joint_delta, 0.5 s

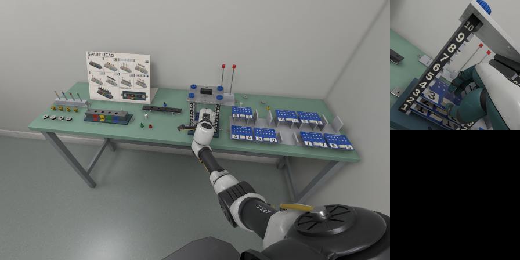R joints 27 10 52 -59 -30 76, 650 -405 89, 44 -32 -84, 68 -48 55, 20, tips 15 29 124, 24 65 126, 7 65 125, -10 40 66, -21 39 60. Torso joints 413. Base. Head -28 45. Camera 67 -40 713, 62 -33 -71, -47 -88 0

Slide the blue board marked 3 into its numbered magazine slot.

R504504493507507498501t500500500i500499500m500500500r500500499l499500501 B500500500
